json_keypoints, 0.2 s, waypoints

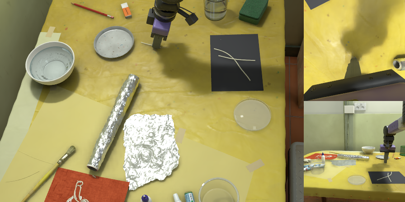R 390 761 755, 1 25 -97, -100 4 0, 0. Camera -418 543 1789, 49 17 -85, 15 -98 -10
{"arm": {"points": [388.3, 730.8, 871.0, 399.6, 760.5, 754.8, 379.6, 761.4, 754.8]}}

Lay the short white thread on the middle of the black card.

{"arm": {"points": [388.4, 730.5, 872.7, 399.8, 760.2, 756.5, 379.8, 761.1, 756.5]}}
